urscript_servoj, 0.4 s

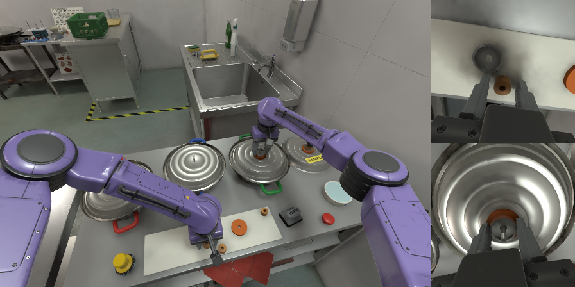R joints 88 23 83 50 -56 -100 54, 658 -211 119, 0 0 -100, 6 -100 0, 41. L joints 105 13 53 116 -73 -63 124, 342 18 29, 0 0 -100, 16 -99 0, 42. Torso joints 761. Base. Camera 132 -3 681, 72 -3 -70, -4 -100 0
servoj([1.5389, 0.4065, 1.4559, 0.8731, -0.9729, -1.7472, 0.9453]) # right
rq_move(144) # right
servoj([1.8330, 0.2333, 0.9295, 2.0310, -1.2817, -1.1036, 2.1710]) # left
rq_move(142) # left
set_torso([0.761])
set_base([0.000, 0.000, 0.0000])

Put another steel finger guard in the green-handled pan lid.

servoj([1.5374, 0.4050, 1.4553, 0.8703, -0.9736, -1.7452, 0.9429]) # right
rq_move(98) # right
servoj([1.8312, 0.2326, 0.9285, 2.0298, -1.2841, -1.1015, 2.1706]) # left
rq_move(250) # left
set_base([0.000, 0.000, -0.0002])
